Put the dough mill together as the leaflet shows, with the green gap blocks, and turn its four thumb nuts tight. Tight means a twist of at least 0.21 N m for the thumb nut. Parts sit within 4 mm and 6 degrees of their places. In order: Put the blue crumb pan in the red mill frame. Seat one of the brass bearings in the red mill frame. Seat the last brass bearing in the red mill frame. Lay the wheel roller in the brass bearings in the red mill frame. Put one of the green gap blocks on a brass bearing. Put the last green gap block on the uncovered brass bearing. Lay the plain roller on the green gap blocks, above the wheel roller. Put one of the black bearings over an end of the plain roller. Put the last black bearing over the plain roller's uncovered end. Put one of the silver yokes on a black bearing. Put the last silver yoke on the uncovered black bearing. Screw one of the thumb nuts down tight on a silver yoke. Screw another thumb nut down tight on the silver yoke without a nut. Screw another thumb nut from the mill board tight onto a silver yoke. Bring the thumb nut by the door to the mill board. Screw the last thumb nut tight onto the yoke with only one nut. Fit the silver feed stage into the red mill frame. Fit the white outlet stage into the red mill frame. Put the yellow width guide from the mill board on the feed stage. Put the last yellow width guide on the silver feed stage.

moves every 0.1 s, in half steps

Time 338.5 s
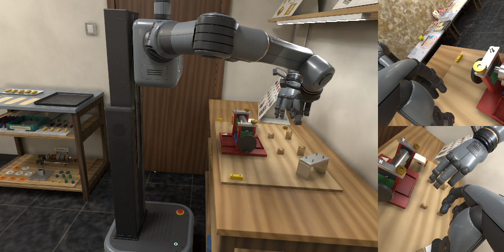C521 R602575459499600500531500595028t518516608i527577609m506544575r487540566e516503403 L602580498500600500551500586035t517479623i526427624m506427624r487460567e557525584

B516500500
hold
hold
hold
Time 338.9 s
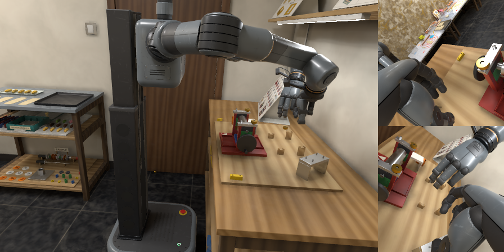C521 R603573459500600500531500595028t518516608i527577609m506544575r487540566e520503403 L603579498500600500551500586035t517479623i526427624m506427624r487460567e561525584

hold
hold
L508506510500494500500t500504500i500495500m500496500
L509510523500486500500t500506500i501494500m500494500
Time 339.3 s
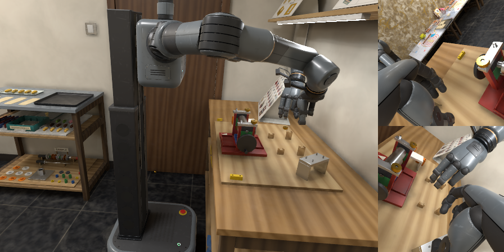C521 R603574459500600500531500595028t518516608i527577609m506544575r487540566e520503403 L604580499500600500549500587039t517481623i526425624m506425624r487460567e560526585

L515518540500476500500
L526526557500466500500
L538538576500456500500
L545544590500448500500
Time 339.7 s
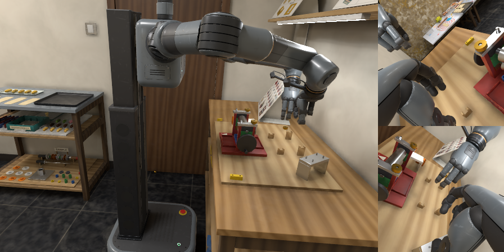C521 R603574459500600500531500595028t518516608i527577609m506544575r487540566e520503403 L611587512500600500523500597047t517485623i526421624m506421624r487460567e557528596

L548548597500442500500e469508573
L549548599500440500500
L549550601500440500500
L549550601500440500500
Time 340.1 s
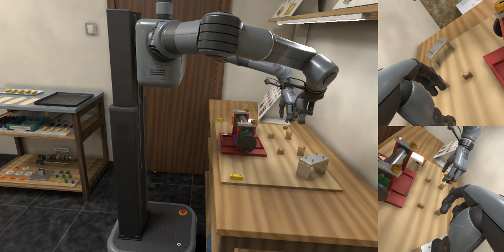C521 R603574459500600500531500595028t518516608i527577609m506544575r487540566e520503403 L621597533500600500479500598047t517485623i526421624m506421624r487460567e550531610

L551550602500440500500
L551550602500440500500
L551550602500440500500e478506526
L549550601500440498500
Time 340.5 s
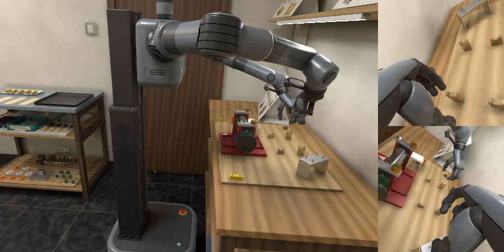C521 R603574459500600500531500595028t518516608i527577609m506544575r487540566e520503403 L632608555499600500438500579047t517485623i526421624m506421624r487460567e545533617

L549548599500442498500
L546546595500444498500
L539542581502450500500
L533534565502460500500
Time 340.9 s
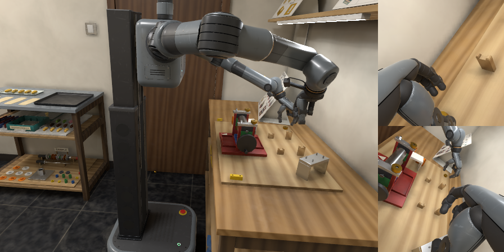C521 R603574460500600500531500595028t518516608i527577609m506544575r487540566e520503403 L641617573499600500413499549047t517485623i526421624m506421624r487460567e543537617

L523524544500472498500
L516514528500482498500
L508506512
hold
